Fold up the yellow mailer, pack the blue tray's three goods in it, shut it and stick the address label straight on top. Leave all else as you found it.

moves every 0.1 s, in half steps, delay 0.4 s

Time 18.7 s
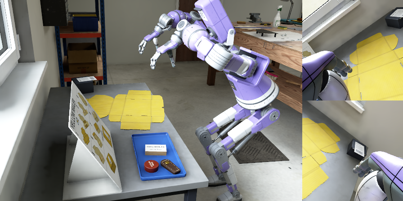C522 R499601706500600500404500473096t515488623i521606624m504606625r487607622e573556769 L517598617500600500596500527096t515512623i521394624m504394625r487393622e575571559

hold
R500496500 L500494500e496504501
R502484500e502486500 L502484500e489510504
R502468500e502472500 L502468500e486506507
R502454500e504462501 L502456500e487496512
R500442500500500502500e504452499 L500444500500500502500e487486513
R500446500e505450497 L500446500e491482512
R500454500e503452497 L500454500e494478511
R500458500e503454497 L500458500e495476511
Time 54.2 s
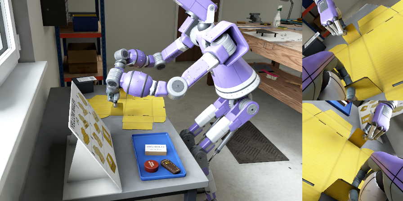C522 R455648649494600500490499400000t517538605i519553607m507544565r490541558e515618714 L455648591495600499521500402000t518459603i519443605m506457567r490459559e531609561

Lm500499499r500499499
Li501509496
Lt501492496i501509495
hold
hold
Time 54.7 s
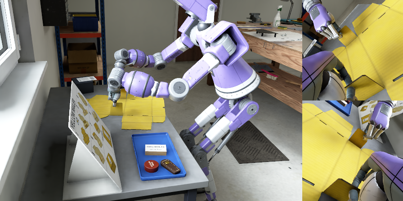C522 R455648649495600500490499400000t517538605i519553607m507545563r490542556e515618714 L454648591483599498511500401000t518458604i519443606m506456563r490458556e533611560

hold
hold
R493502496502496500500 L501502496500496500500
R483502492502492500500 L500502492500492500500
R472502486500488500500 L499502485500486500500
R465502482500484500500 L499502484500482500500
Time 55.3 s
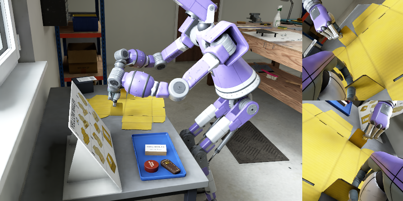C522 R455648649494600500490499400000t517538606i519553607m507545563r490542556e515618714 L454647591483599498511500401000t519458605i521444607m506455563r490457556e533611560

R461502479500480500500 L500502482500482500500
R461502479500480500500t502510495i502490494r500501500 L502502482500482500500
R469502483500484500500 L501502486500484500500
R479502485500490500500 L502502490500488500500
R488502491500494500500 L501502494
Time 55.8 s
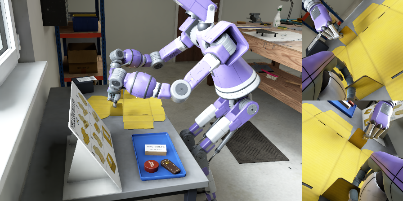C522 R449648646494600500500500400000t517539605i519553607m507545563r490542556e510615709 L454648589483599496521500402000t519458605i521444607m506455563r490457556e535612558

hold
Lt501491495i500510495
L498500500498498500500
hold
hold
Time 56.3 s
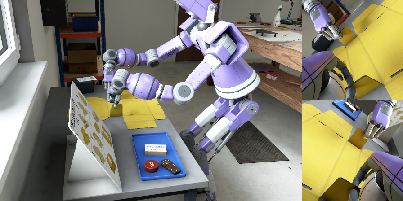C522 R443648642495600499511500401000t517538606i519553608m507545563r490543556e503610700 L455648586484599495531501405000t519458605i521444607m506455563r490457556e538614556

Rt501507496i501492495 Lt502493496i501507496
Rt500503499i500497499 L500502500t501497499i501503499
Rt500499500i500501500 Lt500501500i500499500
L500502500500500500500t500501500
Rt500497500i500502500 L500502500t500502500i500498500
Rt500497500i500503500 Lt500503500i500497500
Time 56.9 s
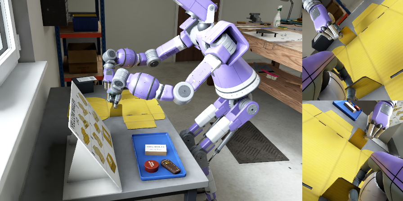C522 R443648642495600499511500401000t517538606i519553608m507545563r490543556e503610700 L455648586484599495532500405000t518458605i519443607m506455563r490457556e538614556

Rt500494501i499508500m500500502r500499502 Lt500508500i499494500m500500502r500501502
Rt500489501i499513500m500499506r500499505 Lt500513500i499489500m500501506r500501505
Rt499485501i498516500m500500506r500497506 Lt499516501i498486500m500502507r500501506
Rt497485501i498515500m500500506r500498506 Lt498514502i498487500m500501507r500501506
Rt498491501i498510500m500500505r500499505 Lt499510502m500500506r500501505
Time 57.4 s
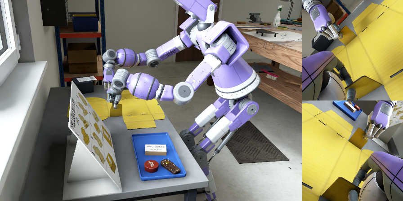C522 R443649642495600499511500401000t517536605i519555608m507545563r490543556e503610700 L455648586484599495532500405000t517461606i519441607m506455563r490457556e538614556

Rt499496500m500499505 Lt498506500r500501504
Rt501499500r500500502 Lt499503499
Rt501500499 Lt500502499m500500501
Rr500500501
hold
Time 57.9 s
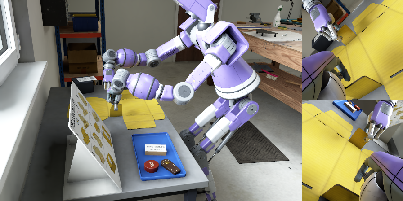C522 R443649642495600499511500401027t515518607i516575608m507544571r490540564e503610700 L455648586484599495532500405024t516480607i516424608m506457572r490459563e538614556

R502496500 L500496500
R504478501 L502478500
R511458506 L512458501
R538454523498504500500 L545456500505496497500
R568466543495508497500 L580468497510492494500
R588484556493510496500 L603484496512490492500e582528452
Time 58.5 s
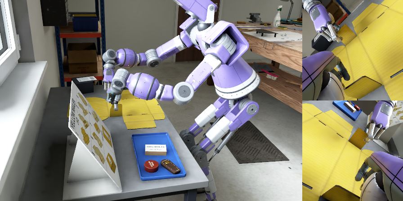C522 R443648642495600499511500401028t516517606i516577608m507543574r490540566e503610700 L455648586484599495532500405028t516483607i516423607m506457574r490460566e538614556

R597494562491510494500 L613496496512490490500
R601502563491510494500 L615504496514490491500
R599506562491510494500 L613506496514490491500
R597514562491510494500 L613514496514490491500
R592526557493508494500 L609528499512492490500
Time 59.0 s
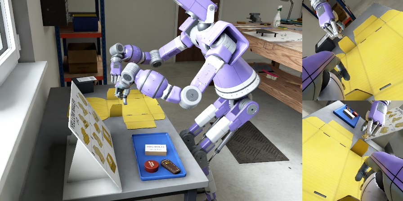C522 R455640649495600496506497400028t516517606i516577608m507543574r490540566e511614713 L469639586486599499536504407028t516483607i516423607m506457574r490460566e548617549

R579554542495506495500 L589556503508494493500
R565578529 L571578505
R547576518e567516512 L548576504e566516514
R530558511500500500500 L532558503
R515534505 L516534501
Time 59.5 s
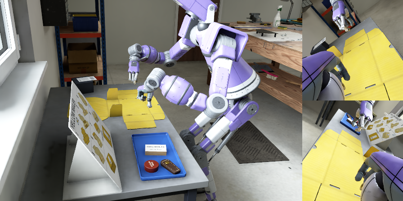C522 R480642665498599489497489401028t516517606i516577608m507543574r490540566e535619735 L498642585493599509545511411028t516483607i516423607m506457574r490460566e576622540

hold
R500502500
L500500500
hold
R500504498 L500506500
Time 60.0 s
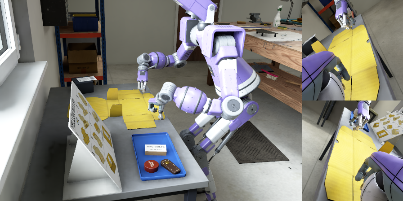C522 R491657669499599487496487401028t516517606i516577608m507543574r490540566e550622740 L510657586494599510546512412028t516483607i516423607m506457574r490460566e591624542

R503510495 L498512500
R503514495500502500500 L498514500
R501516496 L498514500
R500514498 L500514502502502500500
R500512498 L499512504
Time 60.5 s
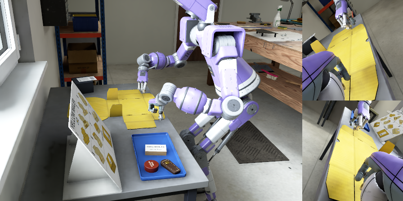C522 R492658669499599488496488401028t516517606i516577608m507543574r490540566e550622740 L510658586494599510546512412028t516483607i516423607m506457574r490460566e592624542

R501508496 L499506504500500500500
R501506494 L499506506
R502506490t500499500 L496506509t501500500
R503506488 L497506512
R502506490 L498506510
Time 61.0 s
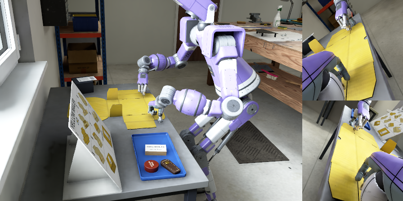C522 R492661668499599488495488401028t516517606i516577608m507543574r490540566e551623739 L510661586494599511545512412028t516483607i516423607m506457574r490460566e592625543

R503504488 L497506512t501499500
R504500491490500500500t501501500 L498500510510500502500
R503496495482500500500 L500496508517500508500t501497499
R503488497473500500500 L501490504524500511500
R503482497469500500500t502503499 L501484504528500514500t501496498
